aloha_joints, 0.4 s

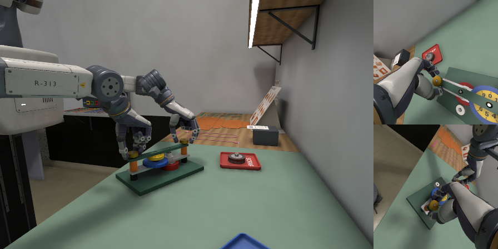R joints 90 44 -94 105 103 -51 -22, 510 -74 923, 0 0 -100, 21 98 0, 37, tips 15 21 125, 24 72 126, 6 73 126, -10 40 66, -22 39 59. L joints 82 28 -84 95 47 -86 79, 628 87 922, 0 0 -100, -98 -21 0, 37, tips 15 -21 124, 24 -73 125, 6 -73 125, -10 -40 66, -22 -40 58. Torso joints 638. Base. Camera 781 -603 1121, -20 96 -20, 98 20 0
[1.439, 0.485, -1.460, 1.659, 0.823, -1.498, 1.386, 0.39, 0.015, -0.021, 0.124, 0.024, -0.073, 0.125, 0.006, -0.073, 0.125, -0.010, -0.040, 0.066, -0.022, -0.040, 0.058, 1.579, 0.769, -1.642, 1.825, 1.789, -0.899, -0.385, 0.38, 0.015, 0.021, 0.125, 0.024, 0.072, 0.126, 0.006, 0.073, 0.126, -0.010, 0.040, 0.066, -0.022, 0.039, 0.059, 0.638, 0.000, 0.000, 0.000]

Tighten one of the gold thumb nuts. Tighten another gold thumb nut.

[1.423, 0.293, -1.428, 1.461, 0.802, -1.876, 1.849, 0.26, 0.015, -0.026, 0.124, 0.024, -0.065, 0.125, 0.006, -0.064, 0.125, -0.010, -0.040, 0.065, -0.021, -0.039, 0.059, 1.440, 0.627, -1.445, 1.558, 2.038, -1.306, -1.111, 0.22, 0.015, 0.030, 0.125, 0.024, 0.061, 0.126, 0.006, 0.068, 0.126, -0.010, 0.040, 0.066, -0.022, 0.039, 0.059, 0.639, 0.000, 0.000, 0.000]
